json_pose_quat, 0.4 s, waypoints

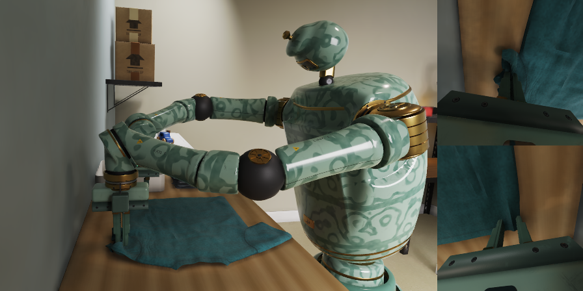R 635 -151 14, 0 0 -100, 100 0 0, 26. L 673 109 15, -1 0 -100, -100 1 1, 3. Base. Camera 643 792 337, -24 -96 -16, -97 24 5
{"right": {"position": [0.635, -0.151, 0.014], "rotation": [0.000, 0.707, 0.708, 0.003], "gripper": 0.026}, "left": {"position": [0.673, 0.109, 0.015], "rotation": [0.003, 0.705, -0.710, -0.004], "gripper": 0.003}, "base": [0.000, 0.000, 0.000]}

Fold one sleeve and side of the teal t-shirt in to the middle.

{"right": {"position": [0.630, -0.152, 0.011], "rotation": [0.000, 0.707, 0.707, 0.003], "gripper": 0.016}, "left": {"position": [0.673, 0.109, 0.013], "rotation": [0.004, 0.705, -0.709, -0.005]}}
